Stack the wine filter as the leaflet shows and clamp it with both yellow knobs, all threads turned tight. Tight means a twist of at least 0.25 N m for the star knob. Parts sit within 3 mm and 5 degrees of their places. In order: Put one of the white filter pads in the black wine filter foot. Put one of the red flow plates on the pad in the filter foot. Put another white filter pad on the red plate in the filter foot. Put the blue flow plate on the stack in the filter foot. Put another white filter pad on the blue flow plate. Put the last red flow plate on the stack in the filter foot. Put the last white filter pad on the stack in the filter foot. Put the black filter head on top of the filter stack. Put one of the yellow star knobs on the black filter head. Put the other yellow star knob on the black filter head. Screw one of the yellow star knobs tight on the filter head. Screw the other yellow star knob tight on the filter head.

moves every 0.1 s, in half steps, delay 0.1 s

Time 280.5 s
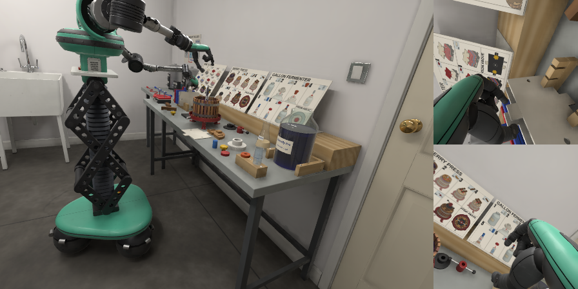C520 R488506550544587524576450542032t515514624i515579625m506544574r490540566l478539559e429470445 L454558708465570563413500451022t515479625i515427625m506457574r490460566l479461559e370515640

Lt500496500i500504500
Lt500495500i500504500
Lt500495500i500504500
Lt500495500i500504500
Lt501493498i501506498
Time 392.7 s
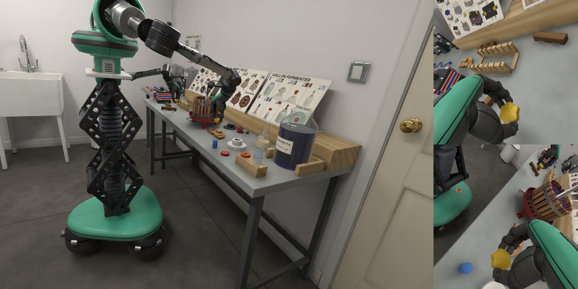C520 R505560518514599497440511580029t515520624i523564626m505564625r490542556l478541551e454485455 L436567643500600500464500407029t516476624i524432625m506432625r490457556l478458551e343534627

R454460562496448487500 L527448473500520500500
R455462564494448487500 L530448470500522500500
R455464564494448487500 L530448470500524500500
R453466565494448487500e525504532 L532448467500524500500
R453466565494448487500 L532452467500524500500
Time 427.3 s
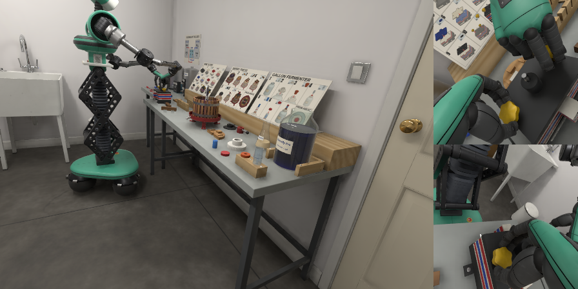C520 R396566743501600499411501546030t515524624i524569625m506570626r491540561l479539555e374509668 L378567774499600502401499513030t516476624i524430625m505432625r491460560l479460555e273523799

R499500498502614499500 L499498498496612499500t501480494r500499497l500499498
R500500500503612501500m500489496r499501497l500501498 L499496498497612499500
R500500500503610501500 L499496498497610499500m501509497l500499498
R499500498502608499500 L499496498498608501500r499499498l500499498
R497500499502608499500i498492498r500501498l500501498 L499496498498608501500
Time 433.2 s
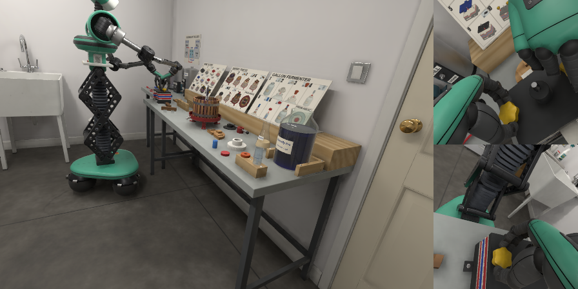C520 R396566743500600500400500509030t516524624i524568625m506569626r490540563l479540556e375503679 L378567774499600500403499474031t516477624i524431626m506431625r490459563l479460557e274527793

R499500498502608499500t501520495r500500497l500500498e501544380 L499498498499610498500t500485497i499508498m500507498r500500497l501499498
R499500498503608501500r500500497l500500498 L497496499497608499500t500482496i499510498m500509497l501499498
R499500498503608501500 L498496501497608499500t501481495r500500497l500500498
R499500498501608502500r500501497l500501498 L500496500497608499500l500500498
R499500498500606500500 L500496500497606499500r500499497l500500498
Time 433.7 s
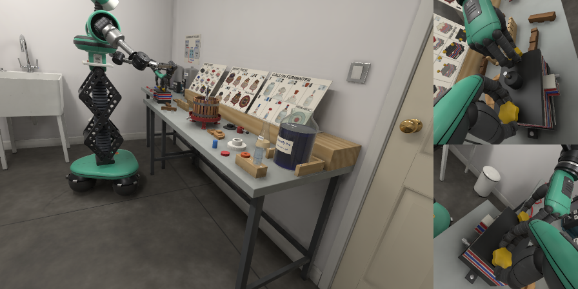C520 R395566743499600499463501593030t514524624i524568625m507570626r491540558l479540553e372513651 L378568775499600501433499574030t516476624i524431625m506431625r490459559l479460553e280515806

R497502499502606499500e463526434 L500496500497606499500
R497502499502606499500t503520495m499487496r499501499l500501498e453538456 L501496497497608499500r499499498l500499498
R500500500502608499500 L501496497498608501500
R500500500500608500500 L501498497500608500500
R500500500500610500500r500502499 L501498497500610500500t500482495r500499499
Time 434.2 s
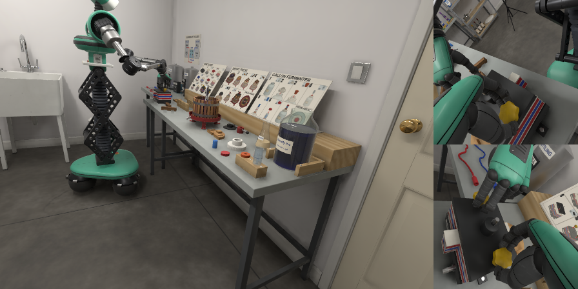C520 R395566744499600500556500583030t515524624i524568625m506570626r490541557l478541551e360523642 L378568775500600500525500597030t516476624i524431625m506431625r490458557l478459551e304506798

R500500500499614498500 L501498496500612500500
R500500500497614499500 L501500496500612500500
R500500500497584499500 L501498496502582499500
R498500501497540499500 L501498496503538501500
Lt497482495
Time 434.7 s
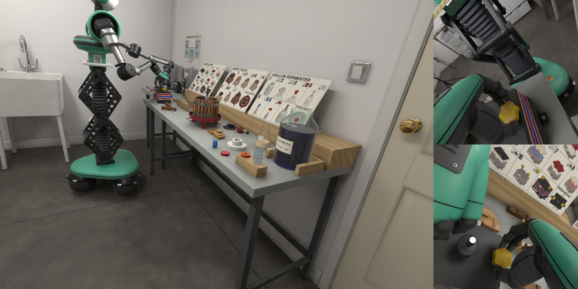C520 R395566744500600501596500528030t515524624i524568625m506569626r490543556l478541551e348532656 L378567775500600499580501560030t517476624i524431625m506432625r490458556l478459551e322496781

hold
Rt502519495m500488496 Lt497483495m500508497
Rt501509498i499496499m500494498 Lt499492498i499505499m500504499
Rt500499500i500501500m499500500 Lt501500500i500499500m500500501
Rm500501500 L501498497t500501500m500499500
Rt500499500i500501500m500501500 Lt500501500i500498500m500498500
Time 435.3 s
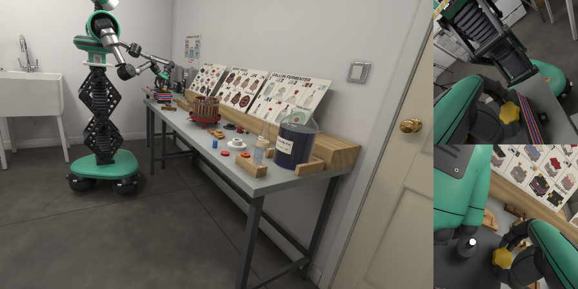C520 R395566744500600500596500527034t515522624i524570625m506571626r490543556l478541551e348532656 L378567775499600500581501559034t518478624i524429626m506430626r490458556l478459551e323496780

Rt500498500i500502500m500502500 L499500498500500500500t499502500i500498500m500498499
Rt500497500i500503500m500503500 Lt500503500i500497500m500497500
R499500498500484500500t500493500i500507500m500508499r500499502l501498502 L498500501500480500500t499506500i500494500m500493500r500502503l500502502
R499498498500460500500t500495500m500506499r500498506l500498505 L499498503500446500500t498504500r500502506l500502505
R500498500500432500500m500503499r500499504l500499504 L499498503500418500500r500502506l501502505
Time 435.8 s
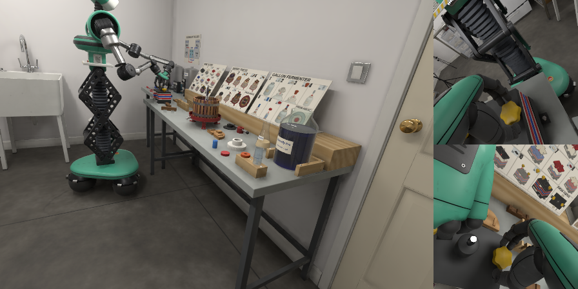C520 R395567744500600500589500546047t515516624i524577625m506578625r490541560l478539554e350531653 L378567774500600500563500578046t516484624i524423626m506423625r490460561l478461555e319498785

R500498500500408500500r500499502l500501504 L499498503501400502500r500500503l500500502e417544578
R499498498500396500500r500500502l501500504 L499498503501390502500r500500502l500500502
R501498497502392499500l501499504 L498498501500388500500r500500502
R501498497502390499500r500500502 L498498501498388501500r500500502l501501502
R501498497503390501500r500500502 L498498501498386501500r500500502l501500502
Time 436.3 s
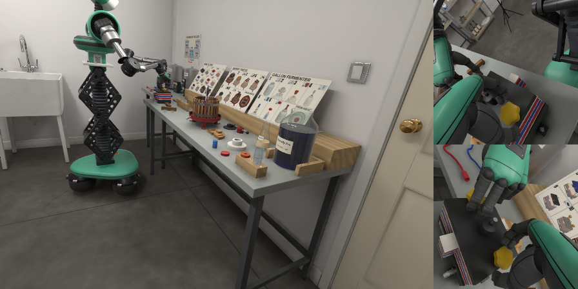C520 R395567744501600499523501597048t515516624i524578625m506578625r490541563l479539559e364520642 L378567774499600501478499598047t516484624i524422626m506422625r490460564l478461557e295511802

R504498499503392501500r500500502 L498500501499388498500r500500502
R504496499501394502500r500500502 L500500500499392498500
R500496500501396502500 L499500498499394498500l500500501e431534492
R501496502501396502500r500499501 L499500498500392500500
R503498501500394500500 L499500498500390500500e466548456
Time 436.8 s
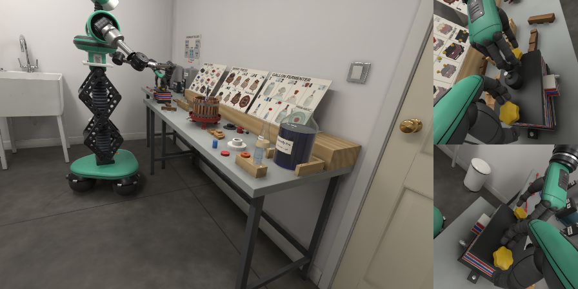C520 R396566743500600500433500574048t515516624i524578625m506578625r490541565l479539559e374511657 L378567774498600500406499534047t516484624i524422626m506422625r490460566l479461559e274519803

R503498501500392500500 L502500499502390499500
R501498502498390501500 L503500501502388499500
R501498502497390499500 L503500501502386499500
R500496500497412499500 L500498500502408499500
R500494500498454501500 L499498498502452499500
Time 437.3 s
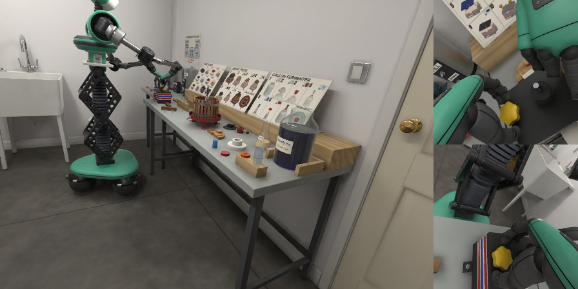C520 R396566744500600501401500485048t515516624i524578625m506578625r490540566l479539559e374501685 L378567774500600498421499439047t516484624i524422626m506422625r490460566l479461560e276531785

R500496500498486501500
L499500498503498501500
hold
hold
Rt500505500i500495500m500495500 Lt499495500i500506500m500505500
R499500498 L500500500
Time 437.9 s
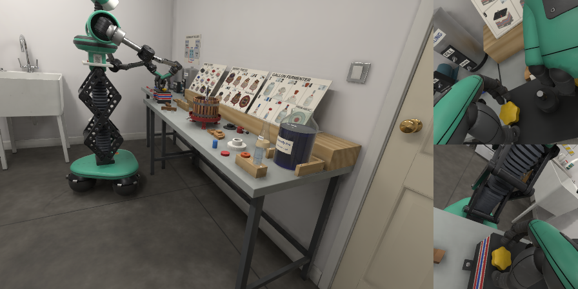C520 R396566744500600500401500483047t515516624i524578625m506578625r490540566l479539559e374500687 L378567774500600499422500437046t516484624i524422626m506423625r490460566l479461560e278531783

R499500498499500498500t500505500i500495500m500495500 Lt500495500i500506500m500505500
R502500499t500504500i500495500m500495500 L500500500502500499500t500496500i500506500m500505500
Rt500504500i500495500m500495500 Lt500496500i500506500m500505500
Rt500504500i500495500m500498500 Lt500501500i500504500m500505500
Rt500505500i499500500m500501500 Lt500499500m500501500
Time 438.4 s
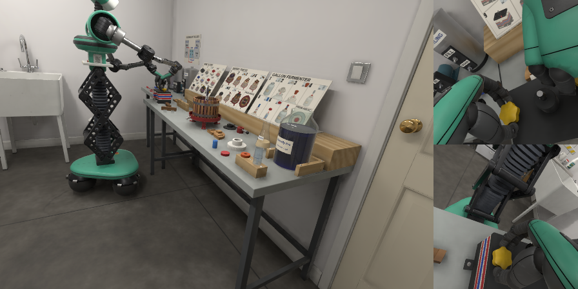C520 R396566743500600500401500483033t515522625i524570626m506571626r490540566l479539559e374500687 L378567774500600500422500437033t515479625i524431626m506431625r490460566l479461560e278531783

R500500500500502500500t500507499i499497499m500496499 L500500500500506500500t501491498i499506498m500503498r500500499l500500499
R500500500500524500500t501513496i499493498m500492497r500500497l500500498 L500500500500534500500t501483496i498509497m500506497r500500497l501500497
R497500499500550500500i499492498m500491497l501500497 L499500498500566500500t502478495i498511497m500509497
R497500499500578500500t501514496i499491498m500491497r500500497 L499498498500590500500r500500497l501499497
R497500499502598499500t502516496m500491497r500500497l501501497 L499498498500606500500t501480495i499511497r500500497l501500497
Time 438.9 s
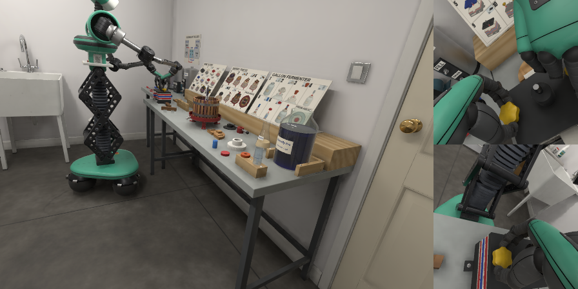C520 R396566743501600499400501508031t515524624i524569625m506570625r490540563l479539557e375504677 L378567774500600501406500465030t515477624i524432625m506432625r490460563l479461557e273528792

R499500498503606501500t502519495i499491498m499491497r500500497e496542384 L499498498498612501500i498512497r500500497l500500498
R499500498503608501500t502521495i499491498m499490497r500500497l500500498 L497498499498612501500i498512497r500500497l500500498
R499500498502608499500r500500497l500500498 L498498501497610499500
R499500498502606499500t503520495i499490498l500500498 L498498501497608499500r500499497l500499498
R500500500502604499500m500489497r499501498l500501498 L498498501497606499500
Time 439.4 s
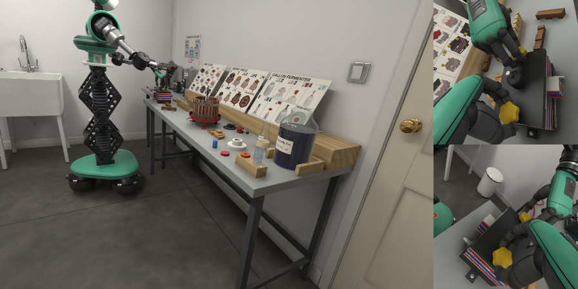C520 R396566743500600499451501587030t514525624i524569625m506571625r491540559l479540553e371514650 L378568774499600501421499561030t515476624i524431626m506432625r490460559l479461553e280515805

R498500501502604499500 L500498500498606501500
R498500501502604499500 L500498500498608501500r499499499l500499499
R498500501502604499500r500501499l500501499 L500498500500608500500
R500500500502606499500 L500498500500608500500
R501500502499608498500 L500498500500610500500r500499499l500499499
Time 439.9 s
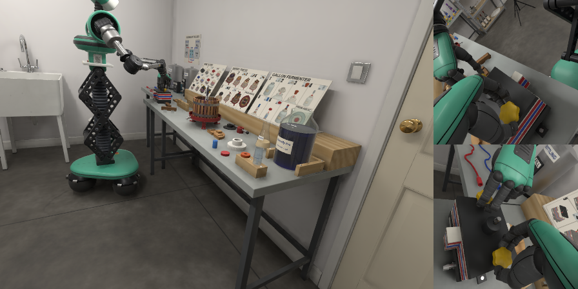C520 R395566744499600500551500586030t514525624i525568626m506571625r490541557l478541551e361522641 L378568775500600500517500599030t516476624i524431626m506432625r490459557l478459552e304507797

R501500502499610498500i498489497r500502499 L502500499500612500500
R501500502499610498500 L502500499503612501500
R501500502499578498500 L502500499503580501500
R500500500497534499500 L502498499503534501500
Lt499481495r500499500
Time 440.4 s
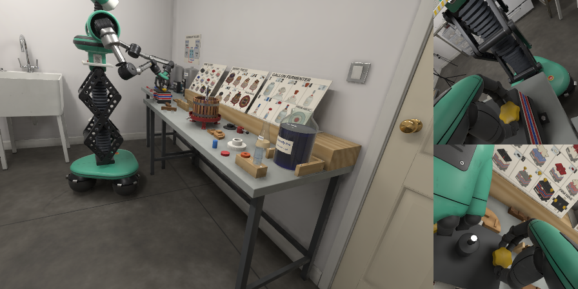C520 R395567744500600501596499529030t515524624i524568625m506570625r490543556l478541551e350531655 L378567775500600500580500560030t516476624i524431626m506432625r490458556l478458551e322496780

hold
Rt503518496i498491498m500490497 Lt499483495i499511497m500508497
Rt501508499i499496499m500495499 Lt500492499i499505499m500504499
Rt500499500i500501500m500501500 L502500499t501500500i500499500m500499500r500501500
Lt500501500
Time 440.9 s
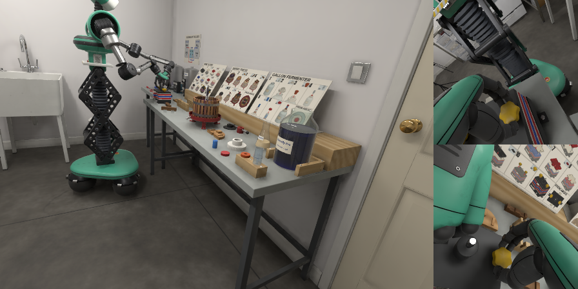C520 R395567744501600500596500528031t515523625i524569626m506570626r490543556l478541551e351531656 L378567775500600500581500559031t516477624i525431626m506431625r490457556l478458551e323496780

R500500500500502500500t500499500i500502500m500502500 L500500500500502500500t500502500i500499500m500499500
Rt500498500i500502500m500502500 Lt500502500i499498500m500498500
R500500500500498500500t500496500i500504500m500504500 L500500500500498500500t500504500i499496500m500496500
R499500498500480500500t500493500i500507500m500505500r500498504l500499501 L500500500500480500500t499506500i499492500m500493500r500500503l500502504
R499500498500458500500t500495500r500499504l500498505 L500500500500456500500i500495500r500501504l500501503
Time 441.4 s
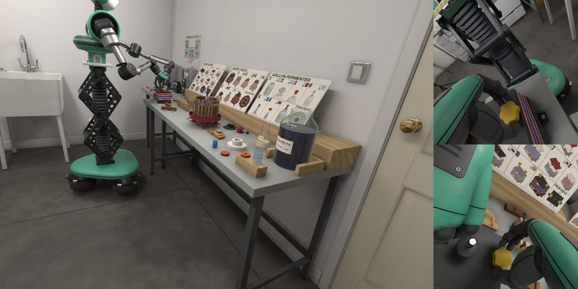C520 R395567744500600499594500533042t515518624i525574626m506576626r490542557l478541551e351531654 L378567775500600500578500563042t516482624i524424626m506426625r490458557l478459552e322497781

R500500500500430500500r500498507l500499504 L498498501500428500500r500501507l501502506
R498498501500404500500i499501500 L498498501500404500500t499501500l501500503e420544579
R497498499500392500500r500500503l501500502 L497498503500392500500r500501504l500500503
R499498498500388500500r500500502 L496498501498388501500r500500502l500500502
R501498497501390502500r500500502l500500502 L498498501498388501500r500500502
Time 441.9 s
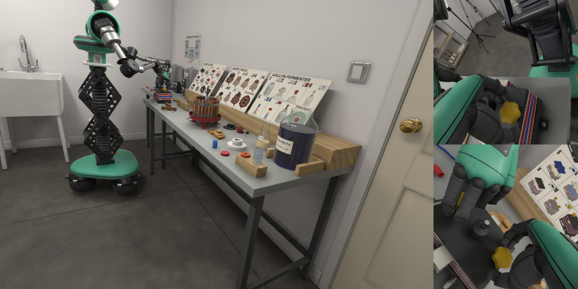C520 R395567744501600498538501592047t515516624i524578626m506578626r490541564l479540557e363520641 L378568775499600501503499600047t515485624i524422626m506422625r490460564l478460558e301508799

R501496497501392502500l500500502 L500498500499392498500
R502496499503394501500r500500501 L500500500499394498500l500500501
R502498499501394502500r500500501 L497500499499392498500
R502498499501394502500l500500501 L499500498499392498500
R501498502501394502500 L499500498499394498500l501501501e443540478
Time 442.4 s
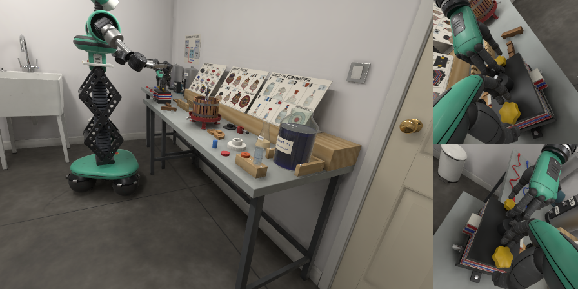C520 R396567743501600499445501583047t515516624i523578626m506578626r490540566l478540559e373511652 L378567775499600501418499557047t515485624i524422626m506422625r490460566l478460559e278516805

R501498502499392503500 L499500498499394498500
R501498502498390501500 L501500497500390500500
R501496502498388501500l501499500 L502500499502388499500
R499496503498388501500 L503500501502388499500
R498496501496410501500 L500500500502408499500
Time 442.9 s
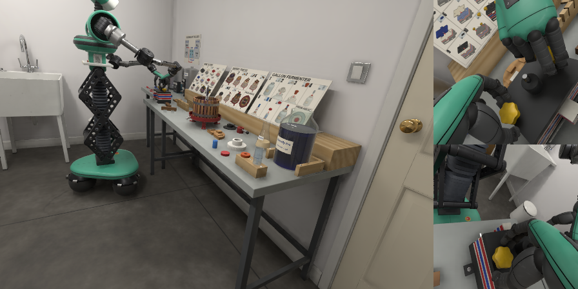C520 R396566743501600501400501508047t515516624i523578626m506578626r490540566l479539559e375501682 L378567774499600499404499471047t515485624i524422626m506422625r490460566l479461560e274529789

R500496500496452501500 L499500498502450499500
hold
hold
R499500498499500498500 L500500500503500501500
hold
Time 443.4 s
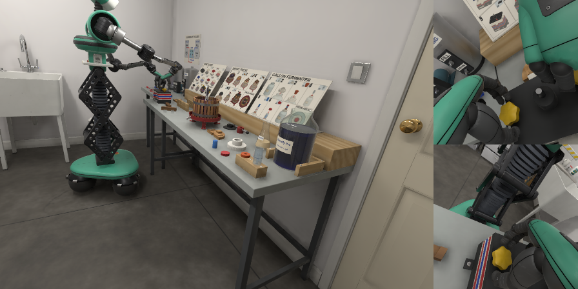C520 R396566743500600500403500477047t515516624i523578626m506578626r490540566l479539559e374498689 L378567774500600500419500442047t515485624i524422626m506422625r490460566l479461560e277531784

hold
hold
Rt500505500i500495500m500494500 L499500498500502500500t500495500i500506500m500505500
R499498503
Rt500505500i500494500m500494500 Lt500495500i500507500m500505500
Rt500505500i500494500m500494500 Lt500495500i500507500m500505500
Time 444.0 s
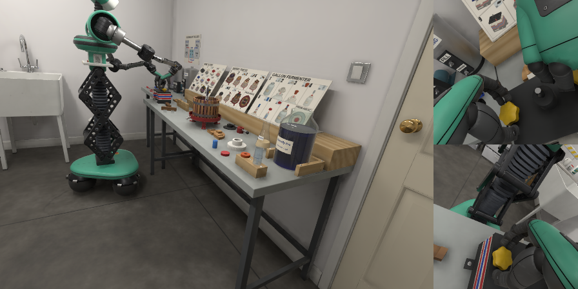C520 R396566744500600500403500477038t515520625i523573626m506572626r490540566l479539559e373498689 L378567774500600500418500442039t515481625i524427626m506427625r490460566l479461560e277531784

Rt500504500i500494500m500494500 Lt500496500i500507500m500505500
Rt500504500i500497500m500499499 Lt500496500i500503499m500505500
Rt501506499i500496499m500496498 Lt500495499i499506499m500503499
R502500499500504500500t502517495i499491497m500490496r500500497l500501498 L500498500500504500500t501483496i498511497m500507497r500500498l500500498
R500500500501524502500t503527491i498486495m499485494l500500497 L499498498500526500500t502473492i498516496m499512495r500500497
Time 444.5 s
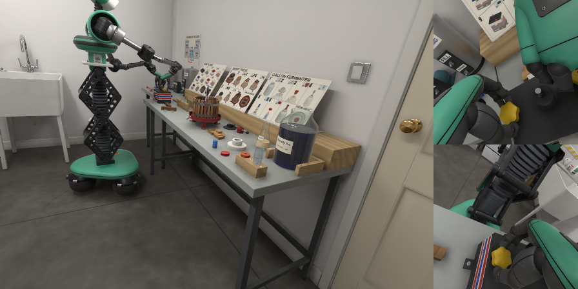C520 R396566744500600500402500480030t515524624i524569625m506570625r490540565l479539558e374499689 L378567774500600500416500445030t515477624i524432626m506431625r490460565l479461559e276531784

R499500498500550500500t503529490i498484495m499484494r500500497 L499498498500554500500t502479494i498513496m500509496l501500497
R499500498502580499500m499484494r500500497l501500498 L499498498500582500500t502478494i498514496m500510497r500500497
R497500499502600499500t503525492i498486496m500486495r500500497l501501498e512542390 L499498498500602500500t502476492i498515495m500511496r500500497l501499497
R497500499503610501500t503528491i498485496m500485495r500500497l501501498 L497498499500610500500t502472491i498516495m500512496r500500497
R497500499503612501500r500500497l500500498 L497496499497612499500t503471490i497517495m500513495r500500497l500500498
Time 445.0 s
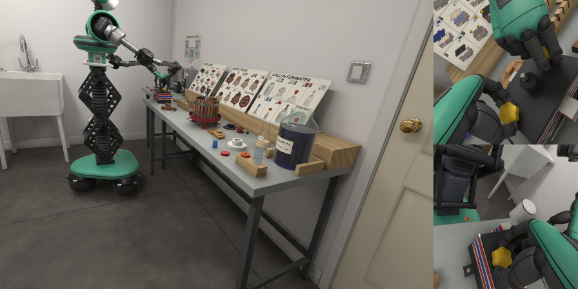C520 R396566744501600499413501550029t514524624i524568625m506569625r491540561l479540555e376507666 L378568774499600501401499515029t515476624i525433626m506431625r490460561l479460555e273522800

R497500499503612501500t504529490l500500498 L497496499497612499500r500500497l500500498
R497500499503610501500r499501497l500500498 L498496501497612499500l500500498
R497500499502608499500 L500496500498610501500
R496500501502608499500e462528438 L500496500498610501500r499499498l500499498
R498500501503608501500i497485496m500484494r500501499l500501499e453540462 L499496498497608499500
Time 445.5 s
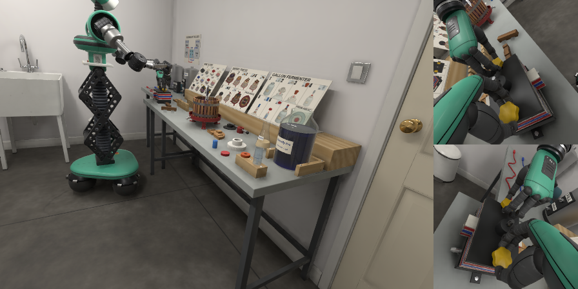C520 R396566744500600499496501600029t514525624i525568625m506569626r490541557l479540552e368515643 L378568775499600501461499592029t515476624i524432626m506431625r490460558l479460552e289512803

R498500501503606501500 L499496498497606499500
R499500503500608500500 L501498497500608500500r500498499l500499499
R499500503500610500500t505528491r500501499l500501499 L501498497500610500500
R499500503500612500500 L501498497502612499500
R499500503499610498500 L501500496502610499500
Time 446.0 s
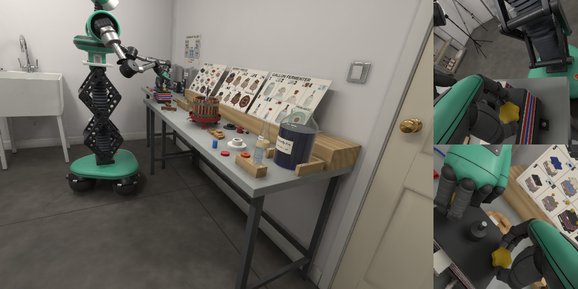C520 R395567744499600500581501558029t514524624i524568625m507569626r490542556l478542551e354528648 L378568775500600500557500582029t516476624i524432626m506432625r490457556l478459551e316501788

R499498503499576498500 L501498497501574502500
R499498503499532498500t506529490r500501500 L501498497501530502500
L499498498502508499500t499471490
hold
hold
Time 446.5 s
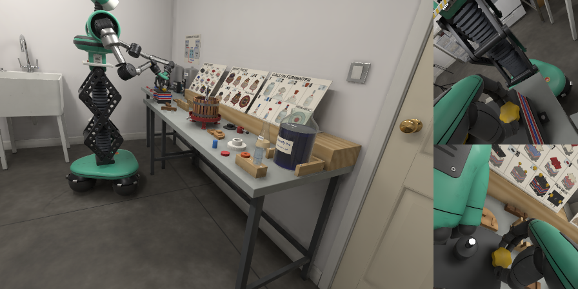C520 R395567744500600500596500528029t514524624i524568625m507569626r490543556l478542551e350531656 L378568775500600500581500558029t517476624i524432626m506432625r490457556l478459551e322496780

Rt505525492i498487496m499487495 Lt499475492i498515495m500510496
Rt502511498i499495499m500494499 L501500497t499490498i499506499m500504499
Rt500499500i500501500m501500500 Lt500501500i500499500m500499500
Rt500499500m500501500 Lt500501500m500499500
Rt500499500i500502500m500502500 Lt500501500i500498500m500498500
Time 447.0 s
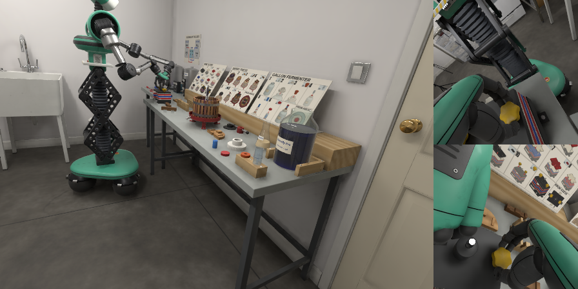C520 R395567744500600500596500528033t513522624i525569626m507570626r490543556l478542551e350531656 L378568775500600500581500558033t518478624i525430626m506431625r490457556l478459551e323496780

R498500501500496500500t501499500i500502500m500502500 L500500500500496500500t499501500i499498500m500498500
R498500501500476500500t501496500i500504500m500504500 L500500500500476500500t499504500i499496500m500496500
R500500500498452501500t501493500i500508500m500508499r500500503l500499501 L498500501500452500500t498508500i499491499m500492500r500503503l500501501
R499500498498426501500t501495500i499506500m500506499r500499504l500498505 L498498501500424500500t498505500i500493499m500494500r500502506l500502505
R499500498500408500500r500498507l500499504 L499498503500406500500i500497499r500501505l500501504e422544574
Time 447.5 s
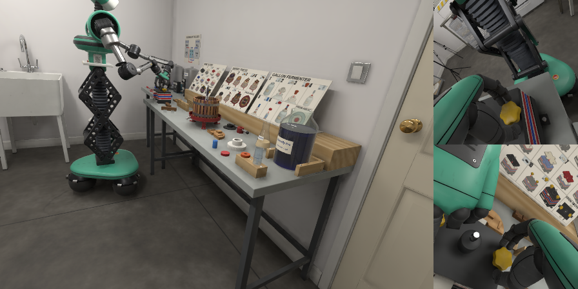C520 R395567744500600499576501564047t515516624i524577626m507579625r490542559l478540554e354529649 L378568774500600501550500587048t516485625i524421625m506423625r490460560l478460554e316501788

R499498498502398499500m499500500r500499504l501499506 L497498503500396500500r500500503l501501506
R499498496502396499500m500499500r499500503 L496498501498394501500t499499500r500500502
R501500496500396500500r500500502l501499504 L498498501498394501500r500500502l501501504
R503498497501396502500r500500502l500500502 L499498503500394500500r500500502l500500502
R504498499501396502500 L498500501499394498500r500500502
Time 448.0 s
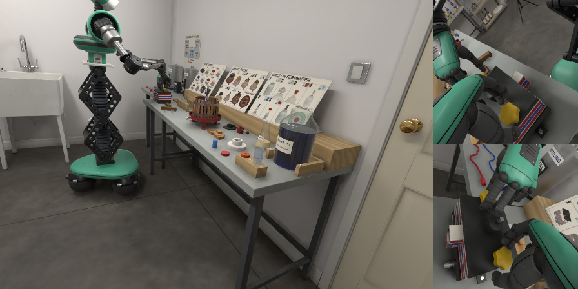C520 R395567743501600499502501600047t515515624i523577626m507578625r490541564l479539559e368516643 L378568774499600501465498594047t515484624i524422625m506422625r490460563l479461559e291513802

R502498499501396502500r500499501 L500500500499394498500r500500502
R500498500501396502500 L500500500499394498500r500500502
R500496500501404502500r500499501 L500500500499402498500
R500498500501438502500 L499498498499438498500
R500498500 L501498497499476498500
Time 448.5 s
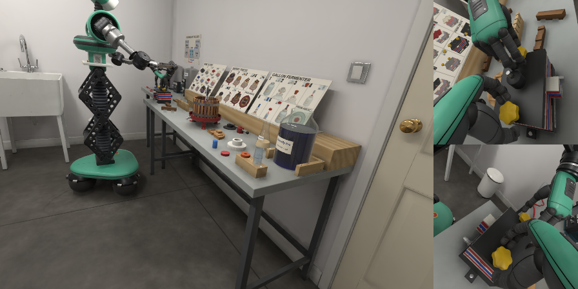C520 R396566744500600500427500568047t515515624i524577626m507578625r490540566l478539559e374510659 L378567774500600500406500535047t515484624i524422625m506422625r490460566l478461560e274518804

hold
hold
hold
hold
R500500500500498500500t500505500i500495500m500495500 Lt500495500i500505500m500505500
hold
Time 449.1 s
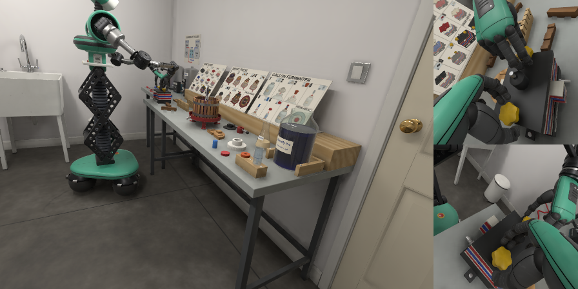C520 R396566744500600500426500567042t515518624i524575626m507575625r490540566l478539559e374510660 L378568774500600500406500534042t515482625i524425625m506425625r490460566l478461560e274519803

R499500498500500500500t500505500i500494500m500495500 L498500501t500495500m500505500
R499500498500502500500t500504500i500494500m500495500 L498500501500502500500t500496500i500504500m500505500
Rt500504500i500494500m500495500 Lt500496500i500504500m500505500
Rt500504500i500494500m499500500 Lt500496500i500504500m500501500
Rt500501500i500498500m500499500 Lt500500499i500504501m500499500
